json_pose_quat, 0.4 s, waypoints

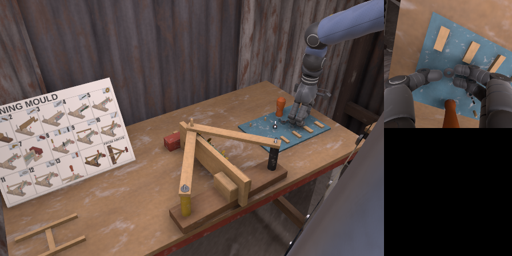R 697 -715 831, 1 0 -100, -26 97 0, 22, tips 0 -23 158, 15 21 159, -15 21 160. Base. Camera 58 247 1593, 67 -45 -59, -58 -82 -3
{"arm": {"position": [0.697, -0.715, 0.831], "rotation": [0.004, -0.131, 0.991, 0.001], "gripper": 0.022, "thumb": [0.000, -0.023, 0.158], "index": [0.015, 0.021, 0.159], "middle": [-0.015, 0.021, 0.160]}, "base": [0.000, 0.000, 0.000]}

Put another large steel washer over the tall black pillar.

{"arm": {"position": [0.697, -0.715, 0.829], "rotation": [0.000, -0.130, 0.991, -0.002], "gripper": 0.010, "thumb": [0.000, -0.018, 0.159], "index": [0.015, 0.014, 0.160], "middle": [-0.015, 0.014, 0.160]}, "base": [0.000, 0.000, -0.001]}
